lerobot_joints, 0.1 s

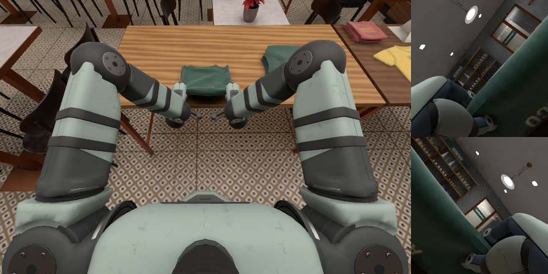R joints 113 0 29 106 47 71 20, 606 -102 894, 70 1 -72, 72 2 70, 2, tips 14 31 106, 18 46 106, 6 45 107, -11 37 101. L joints 113 -1 31 105 54 69 25, 607 95 895, 69 0 -73, -73 0 -69, 1, tips 15 -31 105, 18 -46 106, 2 -43 106, -10 -40 102. Torso joints 686. Base. Head 0 63. Camera 118 0 1399, 45 0 -89, 0 -100 0
{"right_j1.pos": 113.4, "right_j2.pos": 0.3, "right_j3.pos": 28.9, "right_j4.pos": 106.2, "right_j5.pos": 47.3, "right_j6.pos": 71.1, "right_j7.pos": 20.2, "right_grip.pos": 3, "right_thumb_x.pos": 14.3, "right_thumb_y.pos": 30.6, "right_thumb_z.pos": 105.7, "right_index_x.pos": 18.0, "right_index_y.pos": 45.8, "right_index_z.pos": 106.4, "right_middle_x.pos": 5.9, "right_middle_y.pos": 44.7, "right_middle_z.pos": 106.9, "right_ring_x.pos": -10.9, "right_ring_y.pos": 37.2, "right_ring_z.pos": 101.5, "left_j1.pos": 112.5, "left_j2.pos": -0.9, "left_j3.pos": 31.3, "left_j4.pos": 104.8, "left_j5.pos": 53.8, "left_j6.pos": 69.1, "left_j7.pos": 24.8, "left_grip.pos": 1, "left_thumb_x.pos": 14.9, "left_thumb_y.pos": -31.2, "left_thumb_z.pos": 105.5, "left_index_x.pos": 18.1, "left_index_y.pos": -46.0, "left_index_z.pos": 106.4, "left_middle_x.pos": 2.2, "left_middle_y.pos": -43.0, "left_middle_z.pos": 105.7, "left_ring_x.pos": -9.7, "left_ring_y.pos": -39.7, "left_ring_z.pos": 102.1, "t1.pos": 686.3, "forward.pos": 0.0, "left.pos": 0.0, "turn_left.pos": 0.0, "pan.pos": -0.1, "tilt.pos": 63.0}

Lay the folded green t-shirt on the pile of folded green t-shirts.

{"right_j1.pos": 119.6, "right_j2.pos": -1.1, "right_j3.pos": 26.5, "right_j4.pos": 108.0, "right_j5.pos": 41.6, "right_j6.pos": 64.3, "right_j7.pos": 18.3, "right_grip.pos": 0, "right_thumb_x.pos": 19.1, "right_thumb_y.pos": 72.8, "right_thumb_z.pos": 79.9, "right_index_x.pos": 15.4, "right_index_y.pos": 20.7, "right_index_z.pos": 93.2, "right_middle_x.pos": 3.9, "right_middle_y.pos": 30.5, "right_middle_z.pos": 98.8, "right_ring_x.pos": -9.7, "right_ring_y.pos": 33.2, "right_ring_z.pos": 99.1, "left_j1.pos": 119.1, "left_j2.pos": -2.2, "left_j3.pos": 29.0, "left_j4.pos": 106.7, "left_j5.pos": 47.4, "left_j6.pos": 62.0, "left_j7.pos": 22.1, "left_grip.pos": 0, "left_thumb_x.pos": 18.5, "left_thumb_y.pos": -71.9, "left_thumb_z.pos": 79.9, "left_index_x.pos": 15.1, "left_index_y.pos": -20.7, "left_index_z.pos": 93.1, "left_middle_x.pos": 4.4, "left_middle_y.pos": -30.4, "left_middle_z.pos": 97.8, "left_ring_x.pos": -9.1, "left_ring_y.pos": -35.3, "left_ring_z.pos": 99.9, "t1.pos": 686.3, "forward.pos": 0.0, "left.pos": 0.0, "turn_left.pos": 0.0, "pan.pos": -0.1, "tilt.pos": 63.0}
